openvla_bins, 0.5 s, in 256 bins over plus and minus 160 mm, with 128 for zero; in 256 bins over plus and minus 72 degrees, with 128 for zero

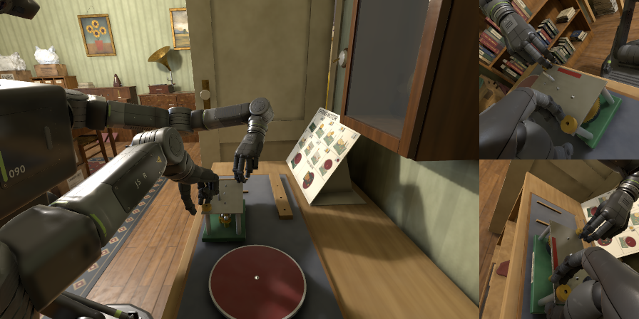R -104 117 599, 5 92 39, 44 -38 81, 29, tips 16 26 124, 24 68 125, 7 73 127, -10 40 66, -21 39 59. L 16 54 757, 2 95 31, 46 -28 84, 29, tips 15 -26 124, 23 -72 126, 6 -68 125, -10 -41 66, -22 -39 59. Base. Camera 431, -3 -94 -35

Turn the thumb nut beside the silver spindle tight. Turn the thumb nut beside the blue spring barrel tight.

148 126 131 128 128 128 68 128 128 128 127 128 127 128 128 127 128 128 128 128 128 128 108 130 127 128 128 128 72 128 128 128 129 129 128 128 128 128 128 128 128 128 128 128 128 128 128
